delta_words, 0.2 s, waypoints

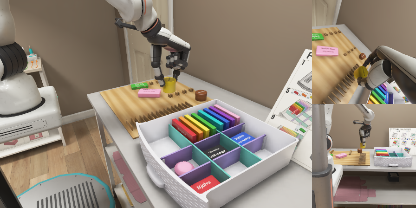R 34 250 692, 3 100 -1, 74 -1 67, 26, tips 21 34 176, 22 100 178, 9 63 90, -14 60 80, -31 59 72. Base. Camera 406, -2 45 89, 100 5 0

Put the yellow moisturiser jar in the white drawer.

R right 27 down 1 near 58 cw 8 close 16t501514497i501487497m500500500r500501499l501499500 B500500500
